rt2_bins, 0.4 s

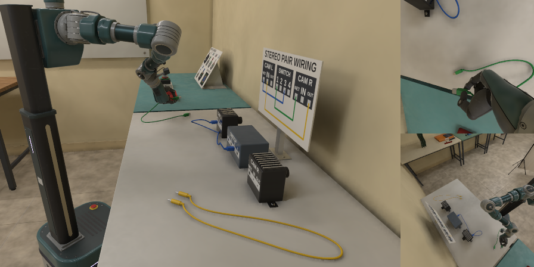R 478 -237 94, 93 12 -35, -29 -34 -89, 0, tips 28 40 105, 21 60 126, 5 40 64, -10 38 59, -21 38 54. Base. Camera -524 -1237 463, 72 59 -37, 63 -77 0

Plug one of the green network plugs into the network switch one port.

0 97 95 127 109 142 114 255 128 128 128 128 128 128 128 128 128 128 128 128 128 128 128 128 128 128
